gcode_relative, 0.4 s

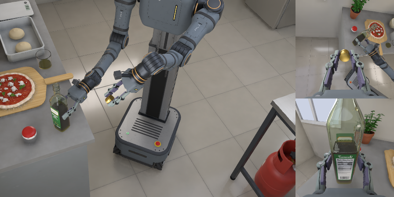R 682 -282 123, 95 -27 -17, -28 -96 -1, 61. L 700 -26 361, 30 -55 -78, -72 -66 20, 31. Camera 1473 291 1337, -64 -15 -75, -33 94 10

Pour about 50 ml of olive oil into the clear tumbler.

T1 G91 G1 X0.3 Y-0.3 Z-3.4 A0.0 B0.0 C0.0 S50.8
T2 G91 G1 X0.0 Y-0.1 Z0.0 A0.0 B0.0 C0.0 S0.0
